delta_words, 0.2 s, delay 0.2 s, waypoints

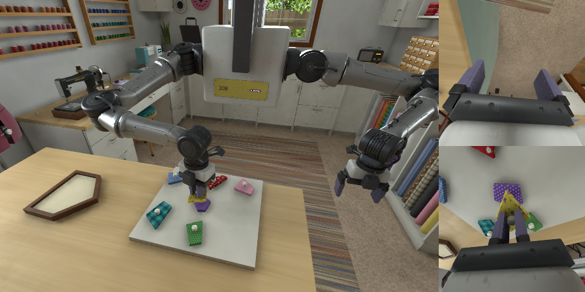R -62 460 471, 0 100 0, 85 0 -52, 14. L 424 460 463, 0 100 0, 97 0 -25, 94. Base. Camera 1398, 0 54 84, 100 -1 0

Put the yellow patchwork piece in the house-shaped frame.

R left 101 away 28 cw 22 close 5 L right 0 tipaway 0 B500500500
